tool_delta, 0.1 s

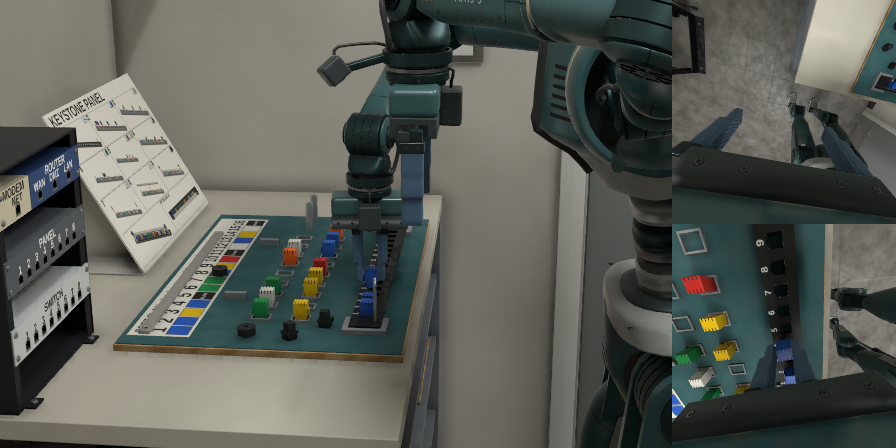R 41 551 1539, 0 100 0, 100 0 -3, 21. L 77 307 1084, 0 100 0, 14 0 99, 110. Base. Camera 1487, -1 30 96, 100 2 0

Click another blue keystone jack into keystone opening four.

R492503501499500512479 L500500500 B500500500
